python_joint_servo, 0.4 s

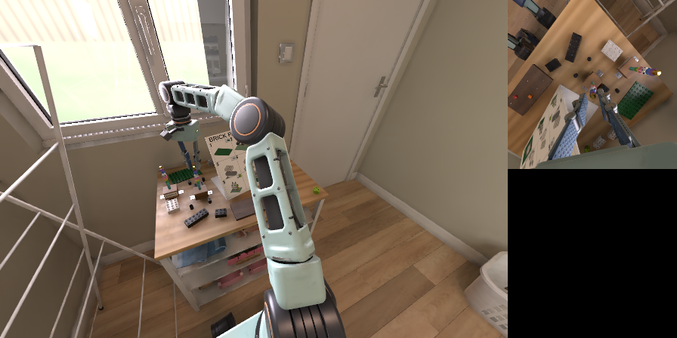R joints 16 46 51 60 -34 87 -121, 626 90 186, 0 0 -100, 53 85 1, 25. Torso joints 145. Base. Camera -1 99 596, 73 -33 -60, -42 -91 0
arm.servo_j([0.278, 0.810, 0.895, 1.041, -0.598, 1.524, -2.120])
arm.gripper.move(0.025)
torso.move(0.145)
base.move(0.000, 0.000, 0.000)

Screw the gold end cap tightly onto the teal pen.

arm.servo_j([0.312, 0.851, 0.999, 1.034, -0.680, 1.556, -2.686])
